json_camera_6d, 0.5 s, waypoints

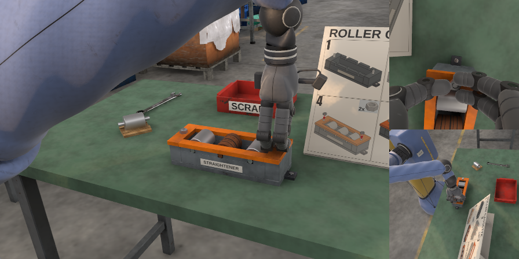R 176 32 810, 8 90 42, -42 41 -81, 4, tips 0 -16 158, 15 8 158, -15 13 160. Base. Camera 1306, -8 -90 -42
{"arm": {"position": [0.176, 0.032, 0.810], "rotation": [0.902, 0.113, -0.417, -0.424, 0.415, -0.805], "gripper": 0.004, "thumb": [0.000, -0.016, 0.158], "index": [0.015, 0.008, 0.158], "middle": [-0.015, 0.013, 0.160]}, "base": [0.000, 0.000, 0.000]}

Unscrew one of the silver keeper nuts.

{"arm": {"position": [0.175, 0.033, 0.811], "rotation": [0.864, -0.272, 0.424, 0.498, 0.333, -0.801], "gripper": 0.000, "thumb": [0.000, -0.014, 0.156], "index": [0.015, 0.008, 0.158], "middle": [-0.015, 0.011, 0.158]}, "base": [0.000, 0.000, 0.000]}
